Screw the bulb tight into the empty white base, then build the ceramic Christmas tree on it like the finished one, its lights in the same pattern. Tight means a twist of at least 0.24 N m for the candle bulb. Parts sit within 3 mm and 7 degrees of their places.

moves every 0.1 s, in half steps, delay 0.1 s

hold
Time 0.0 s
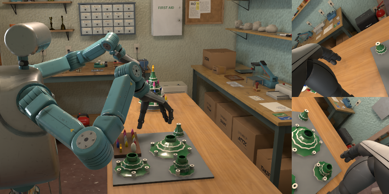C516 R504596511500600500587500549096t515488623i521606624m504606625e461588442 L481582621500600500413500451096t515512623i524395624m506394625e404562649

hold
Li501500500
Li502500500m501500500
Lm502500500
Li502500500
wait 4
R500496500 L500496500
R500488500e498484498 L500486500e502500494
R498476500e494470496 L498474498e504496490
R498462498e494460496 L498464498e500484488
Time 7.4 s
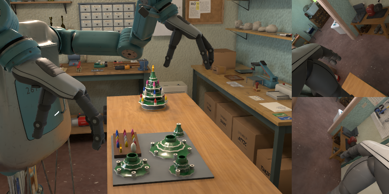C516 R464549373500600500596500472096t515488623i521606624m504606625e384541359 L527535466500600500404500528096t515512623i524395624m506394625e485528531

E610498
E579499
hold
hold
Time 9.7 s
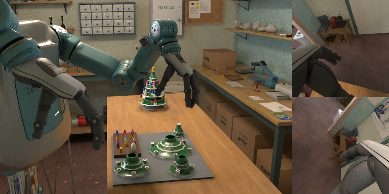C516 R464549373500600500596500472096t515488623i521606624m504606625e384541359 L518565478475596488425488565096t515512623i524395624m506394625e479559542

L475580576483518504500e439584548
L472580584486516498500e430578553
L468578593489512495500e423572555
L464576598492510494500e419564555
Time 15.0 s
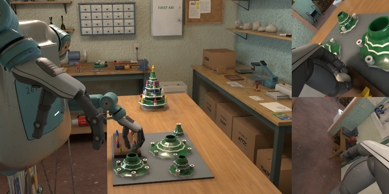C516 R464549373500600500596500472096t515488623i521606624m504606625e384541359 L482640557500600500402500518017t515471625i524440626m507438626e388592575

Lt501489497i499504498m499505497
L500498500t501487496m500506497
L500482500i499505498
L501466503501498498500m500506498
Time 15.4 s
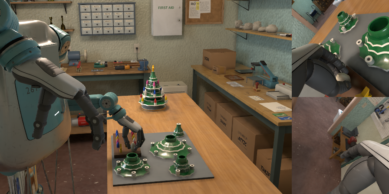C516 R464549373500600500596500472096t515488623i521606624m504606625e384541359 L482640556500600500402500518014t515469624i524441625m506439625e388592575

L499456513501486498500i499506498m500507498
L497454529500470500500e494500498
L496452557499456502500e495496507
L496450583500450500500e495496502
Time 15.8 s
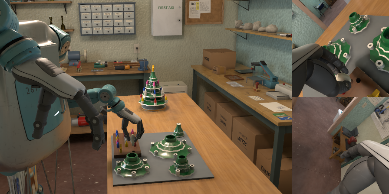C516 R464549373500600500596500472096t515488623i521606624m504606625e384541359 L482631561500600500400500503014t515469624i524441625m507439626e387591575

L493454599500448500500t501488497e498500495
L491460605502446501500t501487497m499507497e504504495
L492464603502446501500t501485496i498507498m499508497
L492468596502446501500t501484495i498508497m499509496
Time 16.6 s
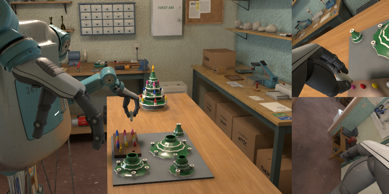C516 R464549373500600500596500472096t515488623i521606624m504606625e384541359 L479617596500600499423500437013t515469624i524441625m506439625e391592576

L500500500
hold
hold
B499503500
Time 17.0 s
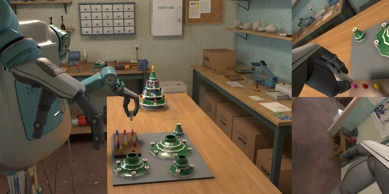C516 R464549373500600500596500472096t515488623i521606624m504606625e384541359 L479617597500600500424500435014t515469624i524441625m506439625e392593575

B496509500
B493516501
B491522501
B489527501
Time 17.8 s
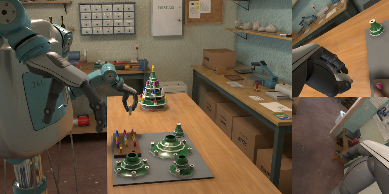C516 R462549395500600500596500472096t515488623i521606624m504606625e383541378 L476616619500600500424500435014t515469624i524441625m506439625e389593595

B479552501
B477555501
B476558501
B475561502
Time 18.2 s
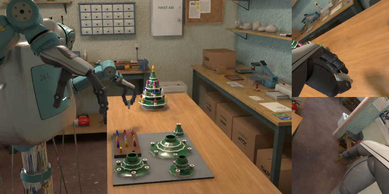C516 R460549421500600500596500472096t515488623i521606624m504606625e380541403 L473617645500600500424500435014t515469624i524441625m506439625e386593619

B474562502
B473564502
L500500500 B473565501
B473565501
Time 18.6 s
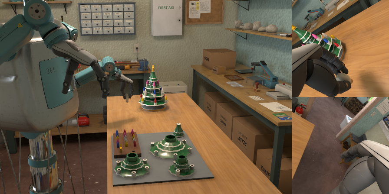C516 R457549452500600500596500473096t515488623i521606624m504606625e377541433 L469617676500600500424500435014t515469624i524441625m506439625e382593650

B473564502
B474563502
B475561501
B476559501
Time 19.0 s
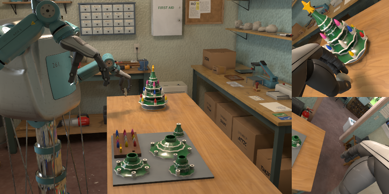C516 R454549484500600500596500473096t515488623i521606624m504606625e374541464 L465617708500600500425500434014t515469624i524441625m506439625e378593681

B476556502
B478553502
B480549501
B481545501
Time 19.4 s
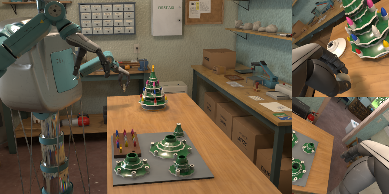C516 R451549511500600500597500474096t515488623i521606624m504606625e371541492 L461617735500600500425500434014t515469624i524441625m506439625e374593708

B483540501
B486535501
B488529500
B490523500
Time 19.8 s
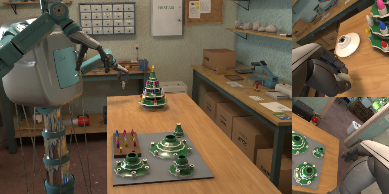C516 R449549530500600500597500474096t515488623i521606624m504606625e369541512 L458617754500600500425500434014t515469624i524441625m506439625e372593728

B493518501
B495512501
B498505500
hold
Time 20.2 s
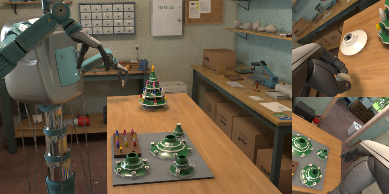C516 R448549537500600500597500474096t515488623i521606624m504606625e368541521 L457617761500600500425500434014t515469624i524441625m506439625e370593737

hold
hold
hold
L534504526500484500500
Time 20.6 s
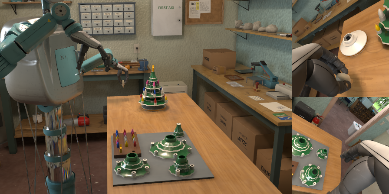C516 R448549536500600500597500474096t515488623i521606624m504606625e368541521 L457617761500600500425500434014t515469624i524441625m506439625e370593737

L569506546500466500500
L590506549500454500500t501488497m500507498
L595510542500448500500t501486496i498506498m500508497
L600510540503446499500t502484495i498507498m500509497
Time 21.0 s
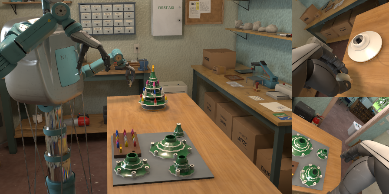C516 R448549537500600500597500474096t515488623i521606624m504606625e368541521 L471618769500600499444499417014t515469624i524441625m507439625e387595738

L602512541503448499500m499509496
L606516543501450498500
L604518542500450500500
L593518537502450501500
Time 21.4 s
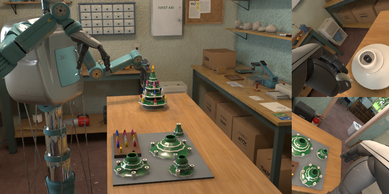C516 R448549537500600500597500474096t515488623i521606624m504606625e368541521 L493621778500600499479499402014t515469624i523441625m506439625e416592735

L578518531503450499500
L556520521503458497500
L536522514501470498500
L516518507501484498500
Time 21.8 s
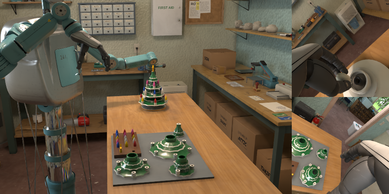C516 R448549537500600500597500474096t515488623i521606624m504606625e368541521 L508626784500600500512500401014t515469624i523441625m506439625e440577733

hold
hold
hold
hold
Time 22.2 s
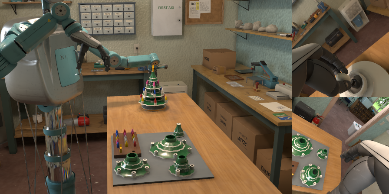C516 R448549537500600500597500474096t515488623i521606624m504606625e368541521 L509627784500600500517500401014t515469624i523441625m506439625e444573733

L502504501499500502500t500484495i499508497
L503508499
L502510501
L500512500
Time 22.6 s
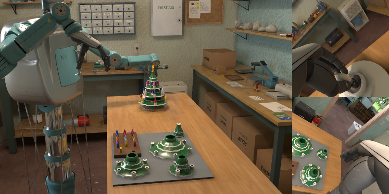C516 R448549537500600500597500474096t515488623i521606624m504606625e368541521 L509628784499600500517500401013t515469624i524441625m506439625e445572733

L500512500498500499500
L500512500
hold
hold
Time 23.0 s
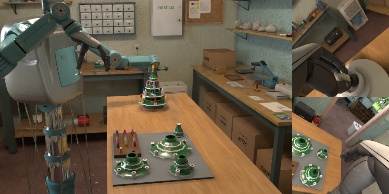C516 R448549537500600500597500474096t515488623i521606624m504606625e368541521 L510631784500600499516499401013t515469624i524442625m506439625e446572734

L500502500500528500500
L500502500500560500500t501485496i498506498
L498502499500584500500t501486496m500508497e419562525
L500504500500600500500t500487496
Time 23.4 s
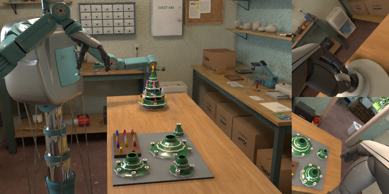C516 R448549537500600500597500474096t515488623i521606624m504606625e368541521 L510631784500600499489499401013t515469624i523441625m506439625e440577734

L500504500500608500500t500488496i499506498m500507497
L498504499500610500500i499505498
L498504499500610500500
L498504499500608500500t500488497i499505499
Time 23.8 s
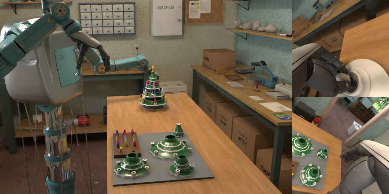C516 R448549537500600500597500474096t515488623i521606624m504606625e368541521 L510631784498600500422499437014t515469624i523441625m506439625e424584744

L498502499498604499500m501506498
L498502499498600499500t500490497i500504499m500505498
L500502500499590497500t500496499i500502499m500502499
L500504500498578499500t500501500i500500499m499500500
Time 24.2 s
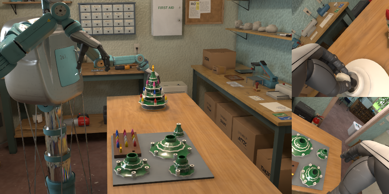C516 R448549537500600500597500474096t515488623i521606624m504606625e368541521 L509631784499600501400499506014t515469624i524441625m506439625e421576757

L500502500500550500500t500501500i499498500m500499500
Lt499501500i499498500m500498500
L500500500500482500500t499502500i500497500m500497500
L500500500498448499500t499503500i500496500m500496500
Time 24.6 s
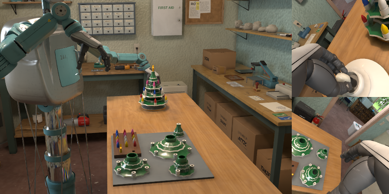C516 R448549537500600500597500474096t515488623i521606624m504606625e368541521 L509631784499600501406499533018t516472624i523439625m506438625e428569759

L501500498498422499500e451556476
L502500501500408500500t500501500i500496500m500497500
L502500501500398500500i500496500m500498500e488552444
L504500502501394498500i501497500
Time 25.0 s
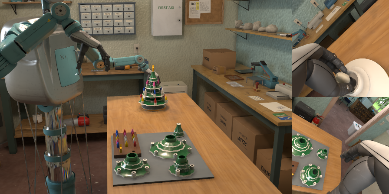C516 R448549537500600500597500474096t515488623i521606624m504606625e368541521 L509631784498600500403498476025t515474624i523435625m506434625e420579755

L504500502503390499500
L501498503502390501500
L502498501502392501500
L500500500502392501500t500499500m500501500
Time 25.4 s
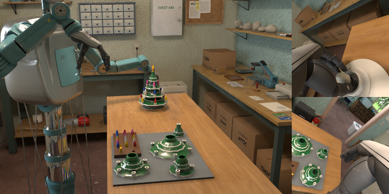C516 R448549537500600500597500474096t515488623i521606624m504606625e368541521 L509631784499600499449499414026t515474624i524433625m506433625e426585741

L501500498501402503500t500495500i500504500m500505500
L501498498499420502500
L498498499502448501500t500495500i500504500m500504500
Lt500499500i500499500m501500500
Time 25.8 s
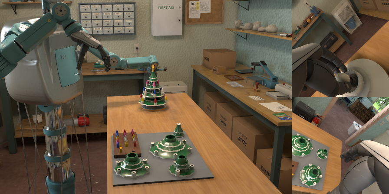C516 R448549537500600500597500474096t515488623i521606624m504606625e368541521 L510631784500600499511499401019t515471624i524436625m506437625e443575733

L500500500500516500500t501495499i499501500m500502499
L502500501497548501500t501491497i499503499m500504498
L500502500499576502500t501489497
L500500500500596500500t500489497i500505499m500506498e415556532
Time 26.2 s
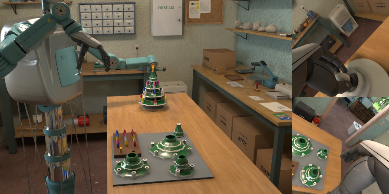C516 R448549537500600500597500474096t515488623i521606624m504606625e368541521 L510631784499600499493499400016t516469624i523438625m506438625e441576733

L500500500501606498500
L500500500501608498500t499490497
L500500500498608499500i499502499
L500500500498610499500
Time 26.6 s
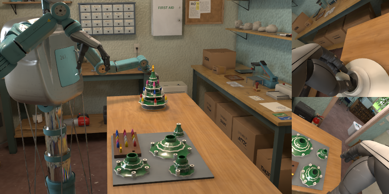C516 R448549537500600500597500474096t515488623i521606624m504606625e368541521 L509631784498600500427499432014t517468624i524439625m506438625e425585741

L500500500498608499500
L500500500498604499500t498491497m500505498
L502500501498596499500t499496499i500501500m500502499
L502500501499582497500t500501500i501500500m500500501
